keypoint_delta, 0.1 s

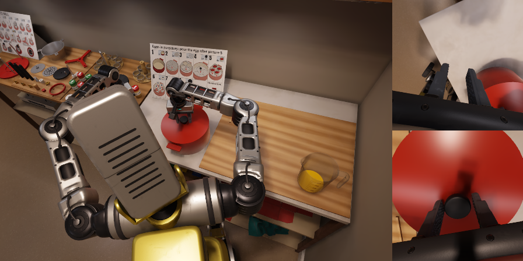R -154 833 659, 0 100 0, -100 0 4, 47. L -401 762 689, 0 100 0, 85 0 53, 30. Base. Camera 964, -9 81 58, 99 12 0

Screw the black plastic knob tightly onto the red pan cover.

R501500500499500501499500499 L500500500 B500500500
